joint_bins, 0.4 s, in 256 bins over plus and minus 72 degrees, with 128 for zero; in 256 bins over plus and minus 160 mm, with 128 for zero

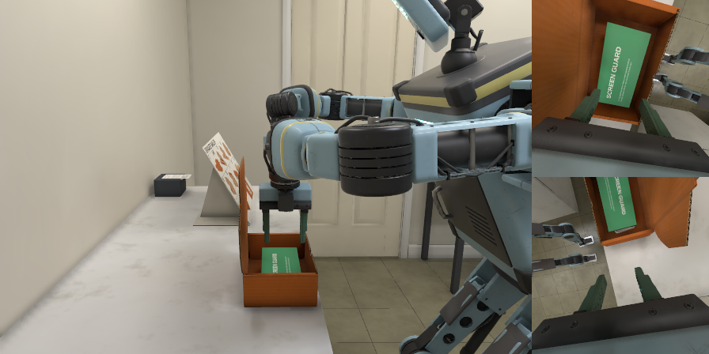R joints 118 51 -88 109 101 -81 -31, 475 -192 963, -3 26 -96, 100 -1 -3, 50. L joints 114 22 -94 97 88 -82 -16, 488 47 888, 0 -5 -100, -100 2 0, 68. Torso joints 408. Base. Camera 537 881 1223, -1 -97 -23, -100 1 -1

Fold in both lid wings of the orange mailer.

115 117 142 77 155 132 86 116 127 163 140 144 141 132 109 115 128 128 128 128
